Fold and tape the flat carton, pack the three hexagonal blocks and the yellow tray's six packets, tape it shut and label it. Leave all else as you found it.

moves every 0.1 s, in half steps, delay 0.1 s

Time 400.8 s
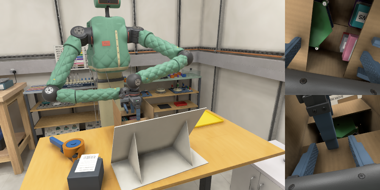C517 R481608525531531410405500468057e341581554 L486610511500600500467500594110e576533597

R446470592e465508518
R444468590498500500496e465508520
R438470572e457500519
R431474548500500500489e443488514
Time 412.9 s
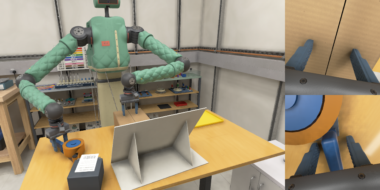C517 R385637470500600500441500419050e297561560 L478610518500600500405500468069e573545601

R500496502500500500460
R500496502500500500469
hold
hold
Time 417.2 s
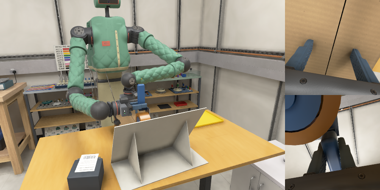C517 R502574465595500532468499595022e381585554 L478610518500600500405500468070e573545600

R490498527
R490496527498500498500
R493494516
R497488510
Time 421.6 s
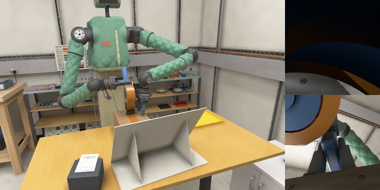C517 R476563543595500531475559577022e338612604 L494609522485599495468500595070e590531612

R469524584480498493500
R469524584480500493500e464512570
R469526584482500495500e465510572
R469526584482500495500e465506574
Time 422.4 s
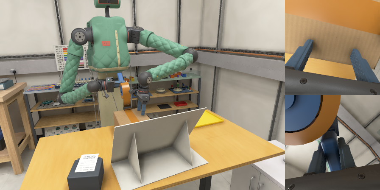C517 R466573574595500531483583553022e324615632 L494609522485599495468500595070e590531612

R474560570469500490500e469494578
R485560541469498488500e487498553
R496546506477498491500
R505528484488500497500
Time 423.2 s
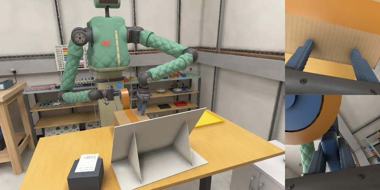C517 R462593584595500532488593535022e319614650 L494609522485599495468500595070e589531612

R500534494
R502534494
R502524494
R500510496498502500500
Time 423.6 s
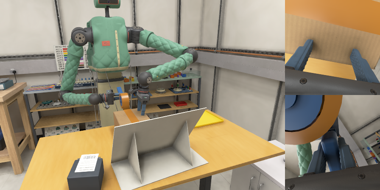C517 R462600583595500532488593536022e319614651 L494609522485599495468500595070e589531612

R496484504525502508500
R495460512555500519500e487494487
R500440500574500525500e492496464
R508430475574500525500e504500438
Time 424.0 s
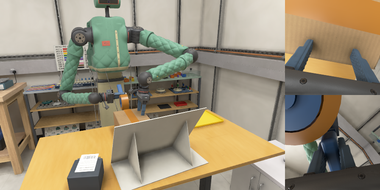C517 R462596584595500532480578559022e317613651 L494609522485599495468500595070e589531612

R515436455574500525500e515504421
R519452445574500525500
R520476441574502523500
R520492439572502523500
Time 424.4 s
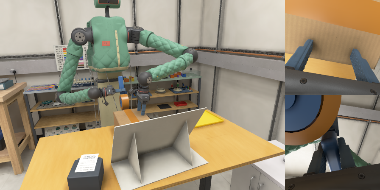C517 R465585574595501532469530590022e318613637 L494609522485599495468500595070e590531612

R520508441564502522500
R520514443555502519500
R519526445549502517500
R517530451545500517500
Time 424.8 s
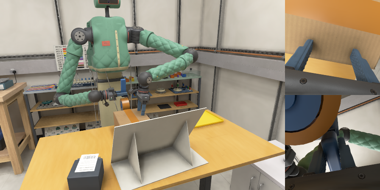C517 R470588562595500532469483593022e322613624 L494609522485599495468500595070e590531612

R510522469529500512500e520502473
hold
R498498500502502500500
hold
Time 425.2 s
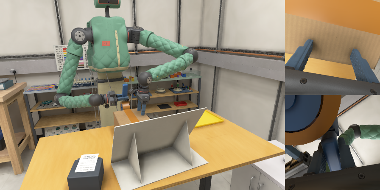C517 R471592556595501532471465589022e324613619 L494609522485599495468500595070e590531612

R494494502500500504500 L496502504
R472484508492500527500 L498468502
R444476510481498549500 L506432500500500500481
R410474504469496554500 L531420486500500498500
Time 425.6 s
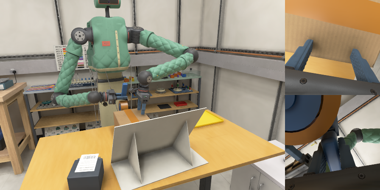C517 R468591557594513531475464590022e320611616 L494606522485599495468500595070e590531612

R390482497459492547500 L560436474502500496460
R387492489446482532500 L588458464502500496460e514466505
R393498481437472522500 L605470457502500496460e514468507
R394506471433462520500 L617476452502500494472
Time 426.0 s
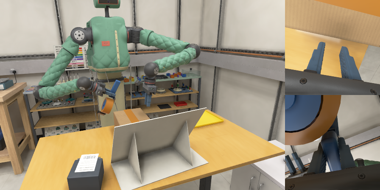C517 R444588555581552527473492596022e291587599 L510594514488599496469500595007e595521615

R393512461435458520500 L609480455
R395518451439456520500 L566486474
R392524443439452522500 L527492490
R398528434443448524500 L502496502500500498500
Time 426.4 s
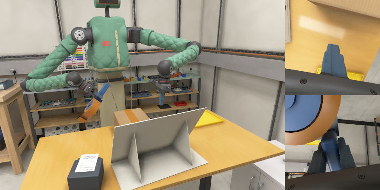C517 R425592547567571522448523582022e279573594 L525591508489599497469499595000e597518616

R403534424448446525500
R410538416452442525500
R420542409454442527500
R428548400458440529500
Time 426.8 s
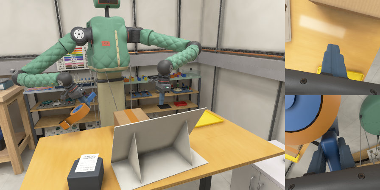C517 R403601528542589515414535537022e272557585 L525591508490599497468500595000e597518616

R435550398462438528500
R443552395466436530500
R451554391468434532500
R461556392474434532500
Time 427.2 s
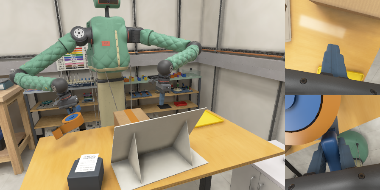C517 R391613506517598508402518488022e277555575 L525591508490599497469500595000e597518616

R469556390478432531500
R479556393483430521500
R489556396489426509500
R496554406494428500500
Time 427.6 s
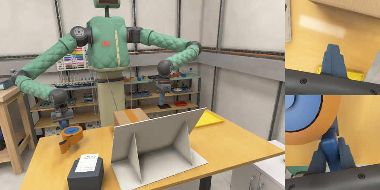C517 R385625487500600502416501446022e286556567 L525591507490599497469500595000e597518616

R503548420496436498500
R506538443496460498500
R506526468
R505510486
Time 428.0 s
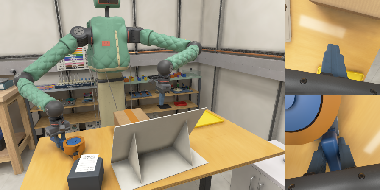C517 R384636471498600501442500419022e296558559 L525591507490599497469500595000e597518616

R504502498498500496528 L500496504
hold
hold
R502496502
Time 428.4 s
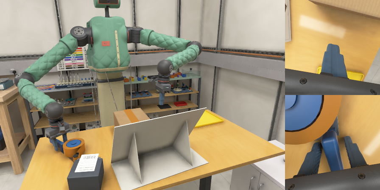C517 R385636470500600500442500419050e296559559 L525591508490599497468500595000e597518616

hold
hold
hold
hold
R500448504
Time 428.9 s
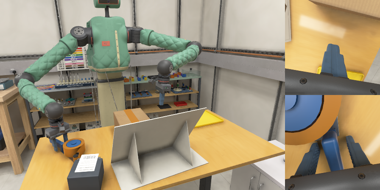C517 R385636470500600500442500419050e296559559 L525591508490599497469500595000e597518616

R502402502
R508380497
R518392495498498500500
R535410482482488503500
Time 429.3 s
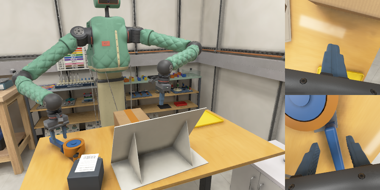C517 R386619470500600499442500419050e293553557 L525591508490599497468500595000e597518616

R554434468464476504500
R573458457450466505500
R585470448442462506500e539506475
R593480446438462508500
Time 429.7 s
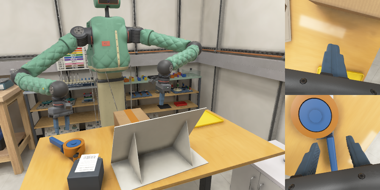C517 R395608464499597478455480413050e296551554 L525591508490599497468500595000e597518616

R597482446437464512500
R599486446437466516500
R597488446435468520500
R595492448435470524500
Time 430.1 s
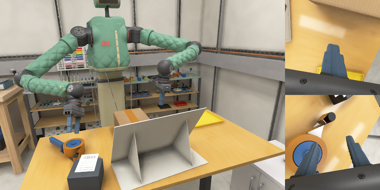C517 R417604450502576435483436425050e307556549 L525591508490599497469500595000e597518616

R591492452439472524500
R562494472459480515500
R523496490
hold
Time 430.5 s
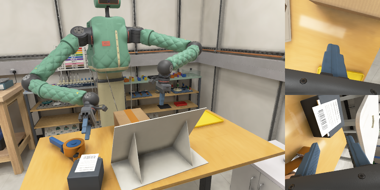C517 R432603441506550414504414450050e316560547 L525591507490599497469500595000e597518616

hold
hold
R498498502
R498498502
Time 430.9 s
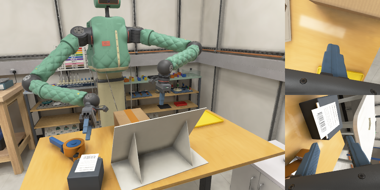C517 R432603441507550414504413450050e316560547 L525591508490599497468500595000e597518616

R496498502
hold
hold
hold
R513526487500500500495
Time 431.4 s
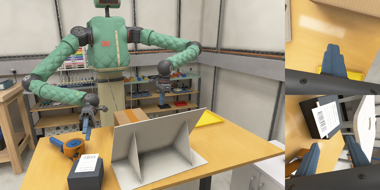C517 R432603441507550414504413450050e316560547 L525591508490599497468500595000e597518616

R526556472500500500490e559522488
R532566464
R526554460
R516534467
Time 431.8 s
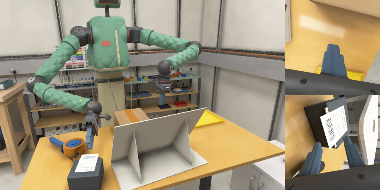C517 R436614435506550414504413450040e323563546 L525591508490599497469500595000e597518616

R508516473
R502502472
R502498474500500500460
R501494482
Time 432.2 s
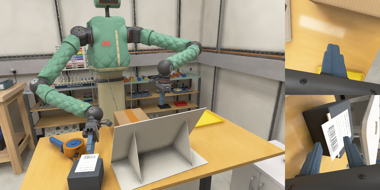C517 R438618428507550414504413450040e329565544 L525591508490599497469500595000e597518616

hold
R498494502
hold
hold
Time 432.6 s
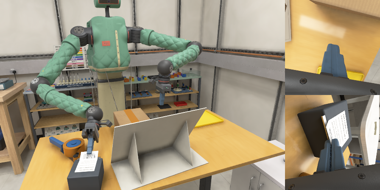C517 R438617427506550414504413450000e331564543 L525591508490599497468500595000e597518616

hold
hold
hold
R499484512
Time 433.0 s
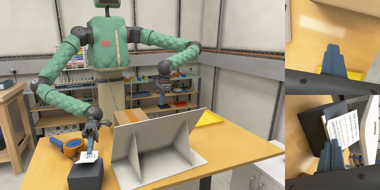C517 R438617427506549413504413451000e331564543 L525591508490599497468500595000e597518616

R497464522
R494442536e484484493
R495432550e478480495
R494422565e472482500
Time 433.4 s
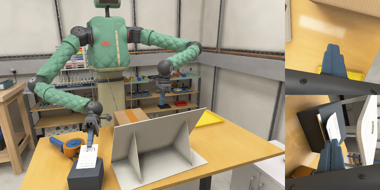C517 R438608434506550414504413450000e325561544 L525591508490599497469500595000e597518616

R499418574e474484502
R507426582e480490501
R519438585498498500500
R534456588494496498500
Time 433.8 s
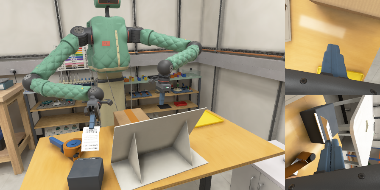C517 R439593450507550414504413450000e318558545 L525591508490599497468500595000e597518616

R548470589492492499500
R562486592490490499500
R568492594490490499500e538530504
R570496594490492497500e544532503
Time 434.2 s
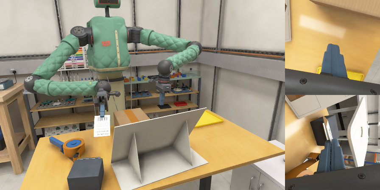C517 R449590466512545411506411456000e319562546 L525591508490599497468500595000e597518616

R570494594490492497500e546534505
R570498598490490497500e551538509
R570496596490490499500e553536507
R568496594490490499500e555534507
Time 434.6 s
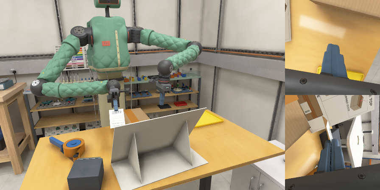C517 R464589485519538410507408462000e327568548 L525591508490599497469500595000e597518616

R568494594490490497500e557534508
R568496594490490497500e559536512
R570496596490490497500e563536512
R570496596490490499500e565534512
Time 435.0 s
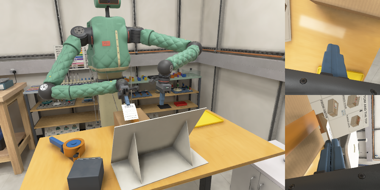C517 R479589504526532409508405469000e338576550 L525591508490599497469500595000e597518616

R564496590490492499500e563528512
R538496556494494498500
R513498521
hold
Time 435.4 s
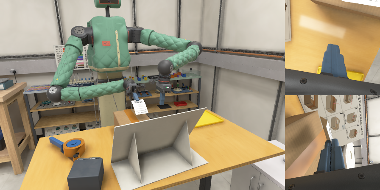C517 R490588518530526408509403475000e349581552 L526591508490599497469500595000e597518616

R496498500
hold
hold
R498520502
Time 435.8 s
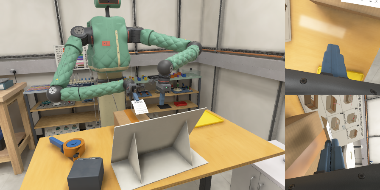C517 R490589518531526409509404475000e349581552 L525591508490599497469500595000e597518616

R498544502 L490498501
R496552504506500502500 L453504493
R494542504512500505500 L413510486
R492536506520500507500e506502500 L389514483e446522431
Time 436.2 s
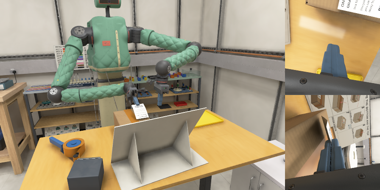C517 R490597519530529409509404473000e348584555 L520592507490599497469500595000e595519614

R493532510529500508500 L391518483e444520431
R495526512531500510500 L403522486
R497524512529500510500 L423532491
R499514510518500507500 L456544497
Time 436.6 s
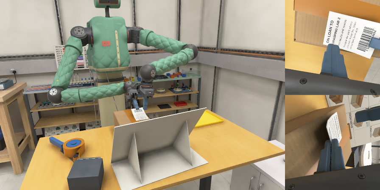C517 R489604520528548417515412455000e349584555 L499597503490600497468500595000e585523602

L480556503
L494554504
L498540504
L500522502
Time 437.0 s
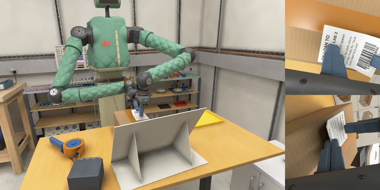C517 R489605521527553419517415450000e349585555 L495608503490599497468500595000e581529600

R498496502500500500514
R498494502
R498490500
R500488498
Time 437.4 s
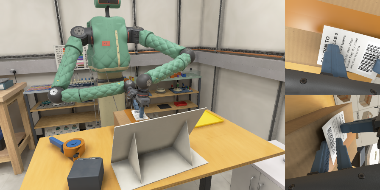C517 R489605521527553420517415450014e349584555 L495609503490599497469500595000e580530600

R498488502
R491484519
R484478535
R483474543
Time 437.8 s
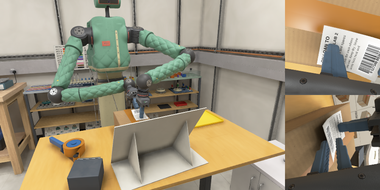C517 R488602523527553420517415450014e349584555 L495609503490599497469500595000e580530600

R477470542500500500504e490498501 L498500502
R452462535e464488496 L498488504
R423454523500500500509e438480496 L495474510e500488498
R407450518e420474499 L486472535e510488505
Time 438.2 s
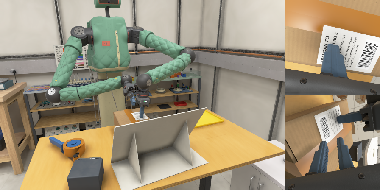C517 R481596531527553420517415450023e345584556 L495609504490599497468500595000e580530600

R401448518500502500504e414468499 L478482558
R403448518 L481502551
R407450514498500500511 L492512525
R406454502 L498520506
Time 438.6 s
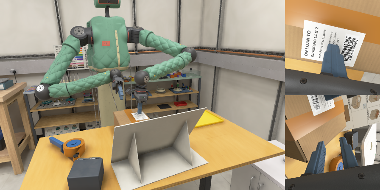C517 R462586535527553420517415450037e328578556 L492606512490599497468500595000e584528603

R407458490500500500524 L500520500
R406462478e402438506
R406464470500502500527e398428506 L500500502
R409466462 L498488504
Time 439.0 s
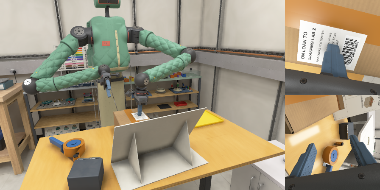C517 R442578532527553420517415450073e307568558 L492609512490599497468500595000e583530603

R411468456500500500527 L497474510
R409468454 L488472535
R415470459 L482484559
R446478477 L485502551
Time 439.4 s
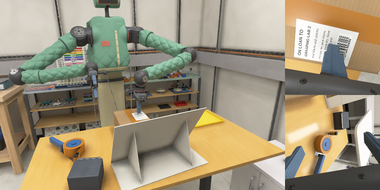C517 R421571522527553420517415449110e281548565 L490606518490599497468500595000e586529606

R480488493 L496512524
R502498500 L500520506
L502520502
L500512502
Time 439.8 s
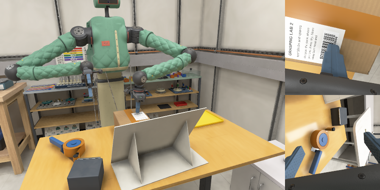C517 R419570520527553420517415449110e278545566 L489609521490599497469500595000e586531607

R500496504 L500502502
hold
hold
hold
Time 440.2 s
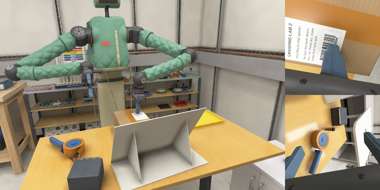C517 R419570520527553420517415450110e278545566 L489609521491600497469500595000e586531607

hold
hold
hold
R504496504
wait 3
L502458504e504480494
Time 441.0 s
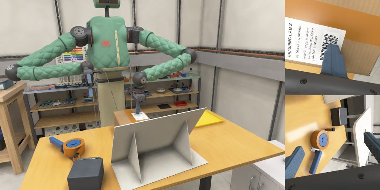C517 R419570521527553420517415450110e279545566 L489609521491600497469500595000e586531607

L506416506498500500518e514460497
L525396512e527450510
L544414527500500500540e534458528
L567432538502500500531e543462545
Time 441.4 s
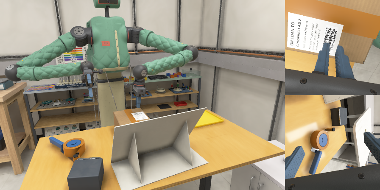C517 R419570520527553420517415449110e279545566 L491597522491599496469501595018e589524608

L583440545500500502540
L589450548
L593450550500500500540
L589450550
